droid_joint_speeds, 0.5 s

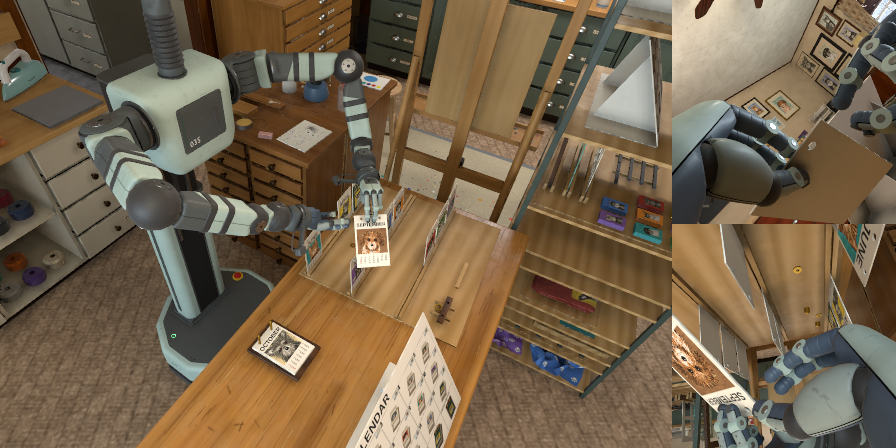R joints 101 24 50 107 -8 11 143, 526 70 267, 76 65 -1, -42 49 -77, 14, tips 13 26 104, 20 53 105, 6 53 106, -8 34 56. L joints 102 39 21 95 -59 3 -85, 573 117 270, 50 -58 -64, -41 49 -77, 0, tips 12 -33 104, 20 -44 104, 3 -42 105, -9 -36 47. Torso joints 821. Base. Camera 915 -620 1048, -37 61 -71, 83 55 4

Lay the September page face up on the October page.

[-0.01, 0.01, -0.01, 0.00, -0.01, -0.01, -0.01, 0.82, 0.000, 0.000, 0.000, 0.000, 0.000, 0.000, 0.000, 0.000, 0.000, 0.000, 0.000, 0.000, 0.00, 0.00, 0.00, 0.00, 0.00, 0.00, 0.00, 1.00, 0.000, 0.000, 0.000, 0.000, 0.000, 0.000, 0.000, 0.000, 0.000, 0.000, 0.000, 0.000, 0.000, 0.000, 0.000, 0.000]
